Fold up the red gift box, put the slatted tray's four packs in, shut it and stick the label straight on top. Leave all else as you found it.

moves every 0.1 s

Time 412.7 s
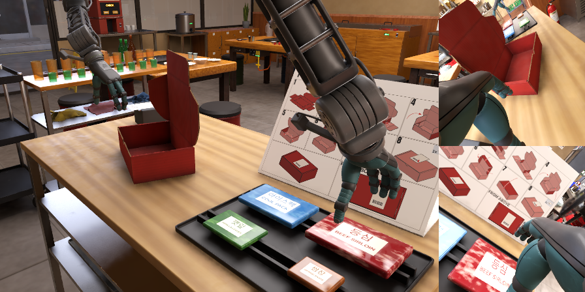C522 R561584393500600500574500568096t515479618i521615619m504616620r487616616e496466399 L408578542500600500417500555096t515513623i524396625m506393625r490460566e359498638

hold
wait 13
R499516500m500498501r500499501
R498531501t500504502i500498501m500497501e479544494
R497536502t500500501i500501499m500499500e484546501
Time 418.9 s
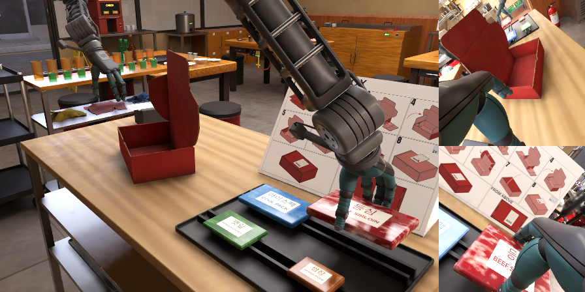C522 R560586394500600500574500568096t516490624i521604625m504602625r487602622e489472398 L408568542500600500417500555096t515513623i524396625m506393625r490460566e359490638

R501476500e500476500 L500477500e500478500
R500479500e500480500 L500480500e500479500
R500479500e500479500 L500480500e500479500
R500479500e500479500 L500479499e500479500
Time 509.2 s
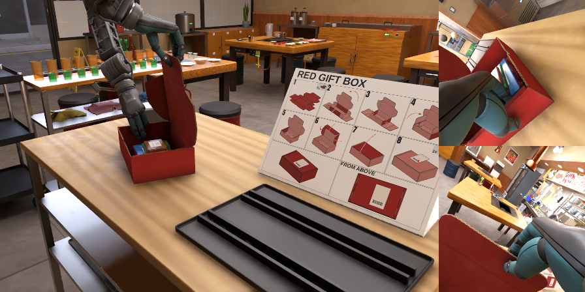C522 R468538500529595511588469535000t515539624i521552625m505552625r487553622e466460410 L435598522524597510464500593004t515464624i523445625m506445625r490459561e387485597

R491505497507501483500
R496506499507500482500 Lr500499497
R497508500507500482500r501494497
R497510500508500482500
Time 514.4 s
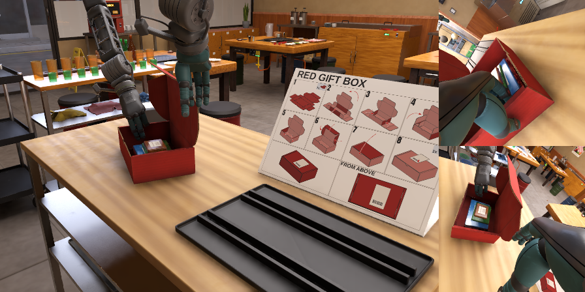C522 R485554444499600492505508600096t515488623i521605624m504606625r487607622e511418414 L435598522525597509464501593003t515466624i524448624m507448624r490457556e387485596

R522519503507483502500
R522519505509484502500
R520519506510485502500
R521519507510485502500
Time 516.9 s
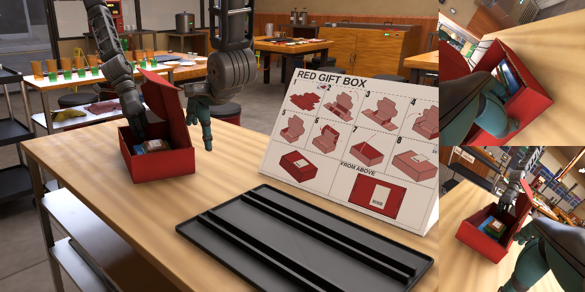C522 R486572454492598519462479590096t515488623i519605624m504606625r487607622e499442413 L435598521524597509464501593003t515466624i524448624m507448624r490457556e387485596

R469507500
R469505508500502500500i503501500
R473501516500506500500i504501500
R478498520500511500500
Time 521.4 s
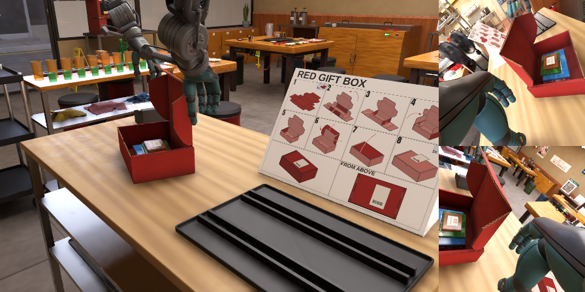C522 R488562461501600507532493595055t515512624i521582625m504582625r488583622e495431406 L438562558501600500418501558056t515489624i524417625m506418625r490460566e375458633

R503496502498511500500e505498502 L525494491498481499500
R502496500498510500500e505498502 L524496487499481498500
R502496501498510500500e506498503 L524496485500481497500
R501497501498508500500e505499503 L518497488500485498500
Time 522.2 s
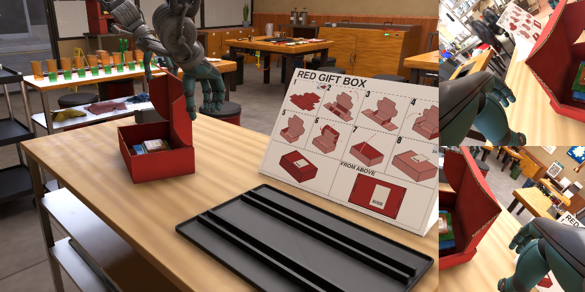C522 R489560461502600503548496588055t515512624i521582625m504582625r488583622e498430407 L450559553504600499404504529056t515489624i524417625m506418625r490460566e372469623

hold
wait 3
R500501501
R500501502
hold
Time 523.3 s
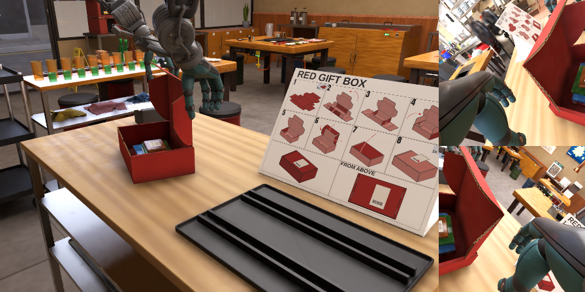C522 R487560466502600503548496588055t515512624i521582625m504582625r488583622e497432407 L452559548504600499404504529056t515489624i524417625m506418625r490460566e373471622

R485500537 L518500459
R485500534499500501500 L515500463501500501500e524515478
R485500529 L510500468e519512480
R486500524501500500500 L506500472500500499500e511511482
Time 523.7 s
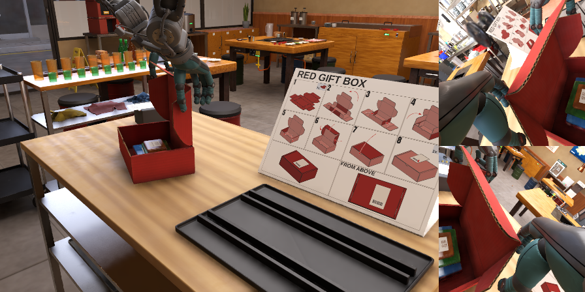C522 R481560480501600502548498588055t515512624i521582625m504582625r488583622e492439407 L457559534503600500404503529056t515489624i524417625m506418625r490460566e383477612

R483500517502500498500 L500501475499500498500
R481501511504500497500 L495502476498500496500
R478503505508499496500t501500500 L489504480498500493500
R475506498511499495500t502500500 L483506483497501489500
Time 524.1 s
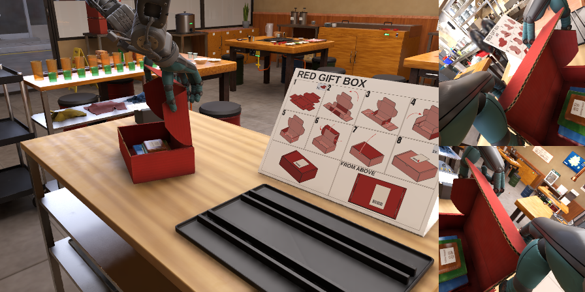C522 R475561484505600508547490588057t512510624i521582625m504582625r488583622e485444406 L456560526508600498405509529058t512491624i524417625m506418625r490460566e380482606

R473508494513498494500t504501501 L478508484495502486500t504497501
R474511492514497493500t505502501 L476510486495503484500t505497501
R476513491514496493500 L476513489495504484500t506497501e463504485
R477514490514495494500r500496500 L477515492495505485500t506497501e473502488
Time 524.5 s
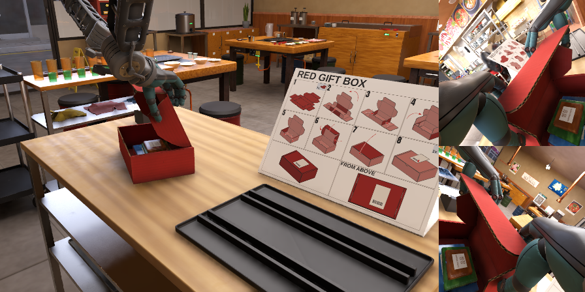C522 R465565481514595528541469586058t515510625i520583625m504582625r488583622e476450406 L447564521529595489410531531057t514489624i524417625m506418625r490460566e364484601

R480515491514494495500t500506500i501497500m500499500r500494500 L479516494495506486500e488501494
R481517491513492495500t500510499i501495500m500497500 L480518495495508486500e502501499
R483519492513490495500r500498500 L483519495494509487500e513502500
R485521492513489496500t500506499i501495500m500497500r500498500 L484521495494511487500i500501500e522503498
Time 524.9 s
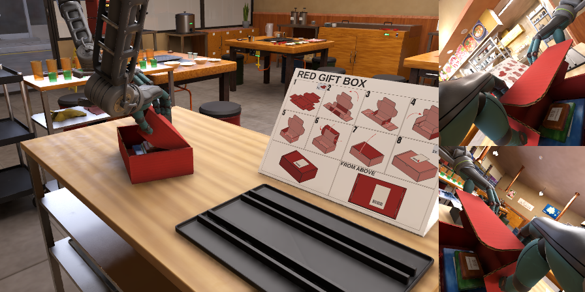C522 R457572478517584551526446580050t514516624i520582625m504580625r488578622e471461412 L438572518547585477424553538056t516488625i524417625m506418625r490460566e364484600

R489517494510491498500t500502500r500498500 L488517497495510490500i500502500e521503497
R493508497t500501500i501497500r500498500 L494508498t501499499
R498502499501498500500t500500501
Ri500499500m500501500 L499500499499500500500
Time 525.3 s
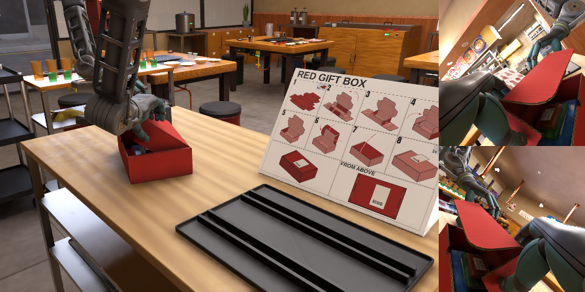C522 R455575477515580558520441578051t514514625i521581626m504579625r488576622e468467417 L436575517551581471430559541057t516489624i524418625m506418625r490460566e369485599

Rt501500500 Lt500498500i500501501
hold
Rt501500499
Rt501500500 Li500502500
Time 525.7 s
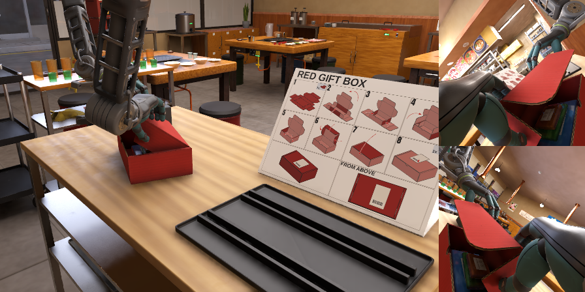C522 R455575477515581557520441578052t514513624i521581626m504579625r488576622e469467417 L436575517551581470431559541057t516489624i524418626m506418625r490460566e369485599

hold
Lt500497500
R500500498t501504500i500497500m500499500 L500500500501501502500
R503497488499501500500t502516498i500490499m500496499 L501498500505503506500i500501499
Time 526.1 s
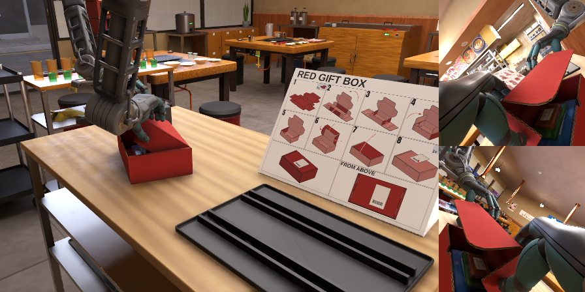C522 R455575476515581557521441578051t514514624i521581626m504579625r488576622e469467417 L436575517549582471430557542057t515489624i524418626m506418625r490460566e369485600

R505493478498502500500t503528494i500483497m500493498 L503496501509505510500
R501489472496503501500t503532491i500479496m500491498 L503495500510506512500t501497500
R494486472494504502500i500485497 L502495500509506512500e479498499
R489485475493504503500t502516494i500484496m500489499r500491500 L501495500508505510500e488499499
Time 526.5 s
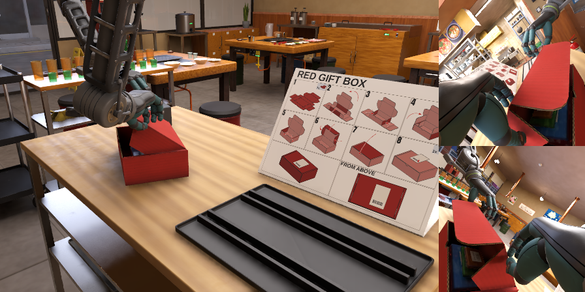C522 R454571465516585551526447581004t517547616i520563623m504569623r488575622e470460411 L437573517533592479426539555054t516487624i524419625m506418625r490460566e362483601

R488485480493504503500t501506499i500490498m500491499r500489500 L502495500506504507500t500501500i500499500e501498504
R487486484493504502500t500501501m500492499r500490500 L504496500505504506500t499502500e517497511
R486487484492504502500t500503500i500493499m500494500r500493500 L502497499505504506500e532494518
R490490488494503502500t498485508i500504503m500501503r500494500 L501498501505503505500i500500501
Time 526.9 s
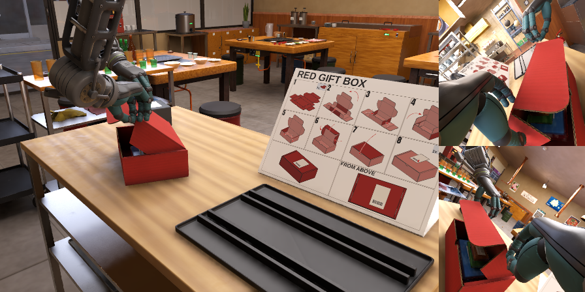C522 R449565457515590540532457585000t517548617i521558623m504559623r488563622e471452406 L438571517524596484427529562056t515488624i523418625m506418625r490460566e368482606

R495495495t498487508i500503503m500501503r500494500 L500500501
R498499500500501500500t498490506i500501502m500499502r500494500
R499500500t499501501i500497500m500496500r500494500 L499501500500500501500i501501500
Rt500505500i500495500m500495500r500494500
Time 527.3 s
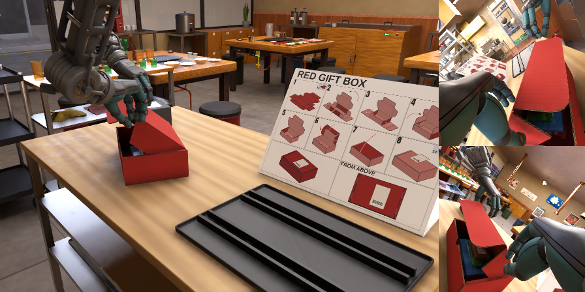C522 R448564457515591539534458584007t515537625i521559625m504559625r488556622e471450405 L437571518522596485427527563057t515488624i523416626m506418625r490460566e373481608

Rt500506500i500495500m500495500r500495499 Li501502500
Ri500495500m500496500
R494497496498502501500i500494500m500495500 L501499499502501502500
R482490489493506503500t501508497i500495498m500498499 L502498500506504507500i501503500
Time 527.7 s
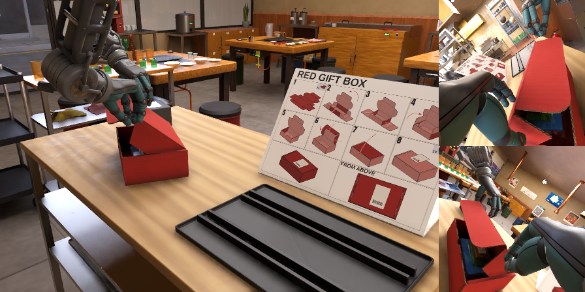C522 R447564456515591538534459584000t515542625i521554626m504553625r488551621e471450405 L437571518521597486427525563057t515488624i524417626m506418625r490460566e374481609

R472488490491511503500t503522490i499488494m500495497 L503497501509506511500
R469494502494515502500t503528487i499485493m501493497 L502496501511507513500
R466502515498518501500t502517493i499489496m500496498 L501496502511507513500
R465508520500519500500t501506498i499495498m500499500 L501496502511507514500i500503499e554480497
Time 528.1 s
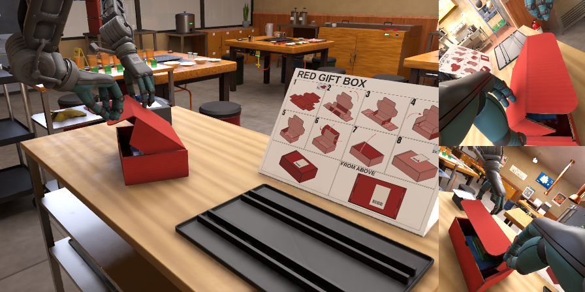C522 R433562457519595526556468577000t514547623i522553626m504552624r488551621e459449403 L438569518502600500432502573057t515489624i524416626m506418625r490460566e398474612

R465510522500519499500t500499500i499498499m500501500 L501496501509505512500e539485495
R467510525500518499500 L500497500505503507500i499504499e517494497
R469509529501518499500 L499498500
R472509532501518499500m500499500 Li500502500
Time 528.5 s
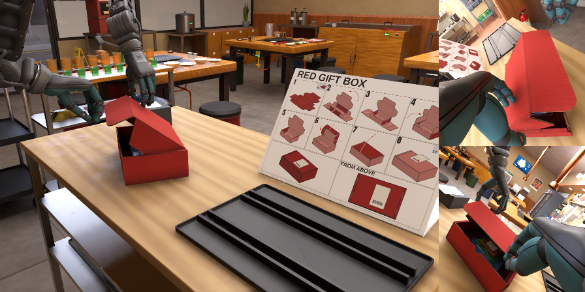C522 R420566468527594521573466559000t514545624i522554626m504553625r488551621e438457410 L438568519494600507435491576055t515489624i523419625m506418625r490460566e407470611

R477510534501517499500
R484511534501514498500 L501500500i500501501
R491511535501511497500
R495511534501509497500e481518534 Li500500501
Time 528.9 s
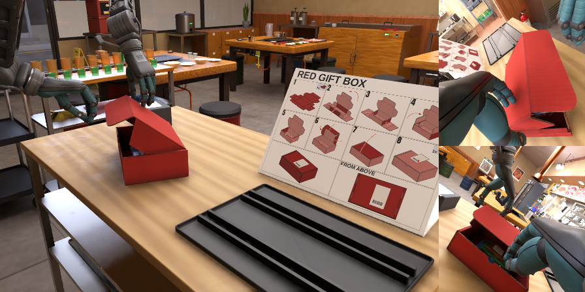C522 R414571482534593517582462543000t514544624i522554626m504552625r488551621e422465424 L438568519494600507435491576055t515489624i523420625m506418625r490460566e407470611

R496511534501509498500e485518535
R496511534501509498500e484517537 Li500499500
R497509528501507498500
R498504515 Li501498500
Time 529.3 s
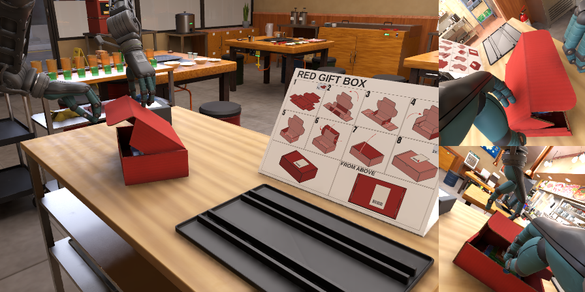C522 R413575495538591514585459532000t514544624i522554626m504552625r488551621e416472439 L438568519494600507435491576055t515489624i523419626m506418625r490460566e407470611

R500501503500501500500
hold
Li501498500
R503499500500501500500
R511497500500503500500
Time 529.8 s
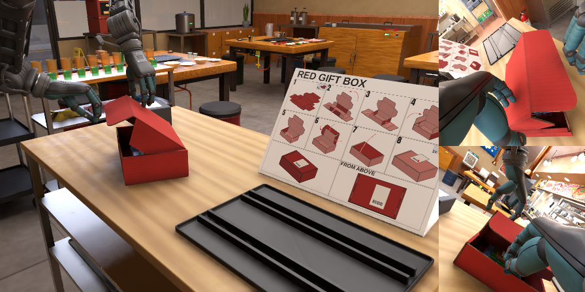C522 R413575495538591514586459532000t514544624i522554625m504552625r488551621e416472440 L438568519494600507435491576056t515489624i524418626m506418625r490460566e407470611

R517498501500504501500 L500500499500501500500
R518505503499502502500t501503499 L499499498500503500500e498501500
R519513505i499497499 L499499496500504500500i500499499e498502499
R518520506500500499500 L498498495500504500500e499502499
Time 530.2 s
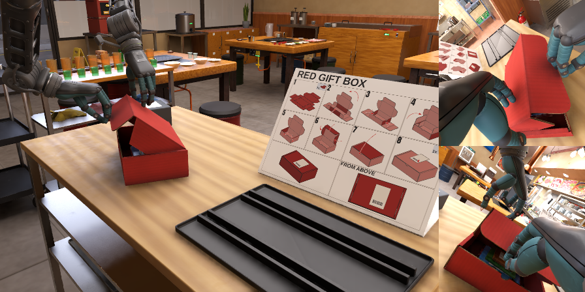C522 R419576496537592512587461529000t515544624i522554625m504551624r488551621e418473438 L438568518495600507437491577056t515489624i524417626m506418625r490460566e407470611

R517521505501500496500 L499498496500503500500e501501499
R518518506502500494500 Le500500499
R517515505503500493500 L499501500500501500500i500501501
R511513504502500494500 L496505499e493505498
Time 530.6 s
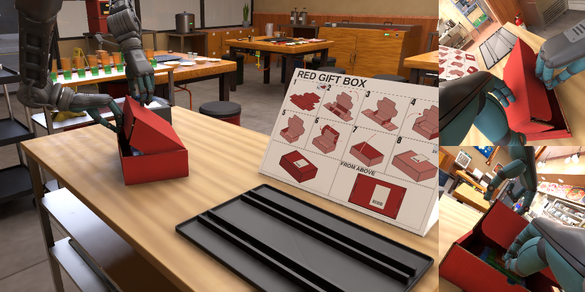C522 R428584498544588515584453528000t515544624i521554625m504551624r488551621e421479448 L437567517495600507440492579056t515489624i524417625m506418625r490460566e407470611

R503511502501500496500 L493509498e487510496
R498507500 L490512498e485511495
R498504500t500503499 L491511499e488509495
L494507499e493506497
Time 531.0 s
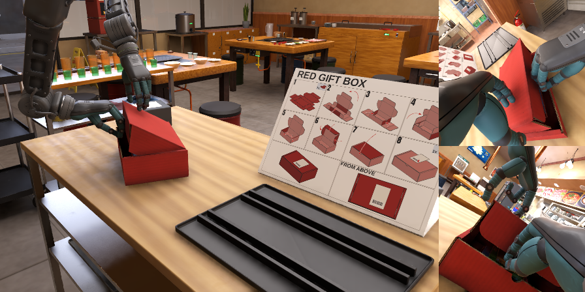C522 R428587498548587515582450527000t515544624i521554625m504550624r488551621e421481456 L435570516496600506440492579056t515489624i522417625m506418625r490460566e401474610

Li502501500e498503498
R502500501t502514495i499492497m500500499 L497504500
Rt503526487i499485493m500496497 Li503501500
R501501501t505533482i498480490m501494496 L495506500
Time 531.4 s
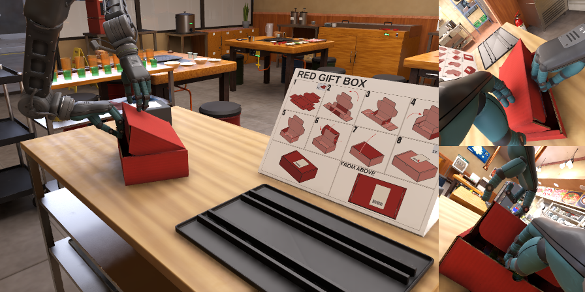C522 R427587498548587515582450527000t515546623i522553625m504549624r488551621e421482456 L435571516496600506439493579056t515489624i522417625m506418625r490460566e400475609

R499501499e504503503 L493510499
R494501498500500501500t504528484i496481491e504503503 L490514498
R489501497499500503500m500496497e502501499 L490515498501501502500i503502500
R488496494498499505500e504497482 L490515498i503502501
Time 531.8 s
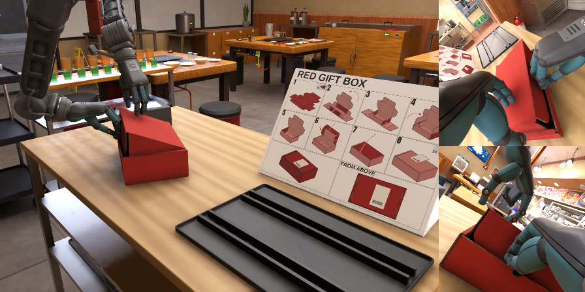C522 R425588497547587515583451527000t515550622i521555626m505548623r488551621e421482458 L433574516495600506439492579056t515489624i523417625m506418625r490460566e399476608

R490486487497497507500e510491456 L493514498i503502501
R490478481497495508500t504520489i500482492m500497498 L494514498
R493474480496493510500t502511494i500488495m500499500 L495514499i501501500
R498472481496490510500t500502498i497495498m500501501 L496514500i500501500
